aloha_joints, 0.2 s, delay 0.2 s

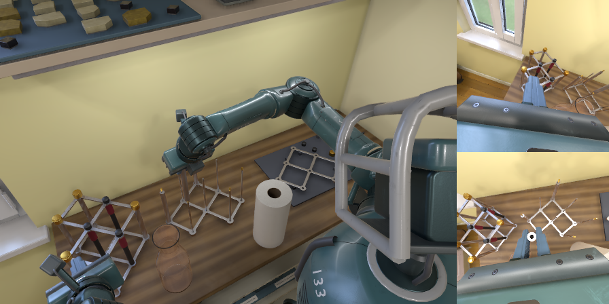R joints 103 27 -87 99 -107 99 93, 526 -115 310, 45 -19 -87, -40 -92 -1, 14. L joints 88 67 -82 124 50 -50 -128, 537 205 317, 82 -30 -49, -34 -94 1, 0. Torso joints 326. Base. Camera 123 308 906, 38 -62 -69, -85 -52 -1
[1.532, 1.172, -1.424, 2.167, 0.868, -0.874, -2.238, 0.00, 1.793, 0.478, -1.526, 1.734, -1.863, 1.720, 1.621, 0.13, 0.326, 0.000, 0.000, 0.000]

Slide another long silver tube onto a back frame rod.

[1.532, 1.172, -1.424, 2.167, 0.868, -0.874, -2.238, 0.00, 1.775, 0.481, -1.536, 1.744, -1.879, 1.707, 1.631, 0.06, 0.326, 0.000, 0.000, 0.000]
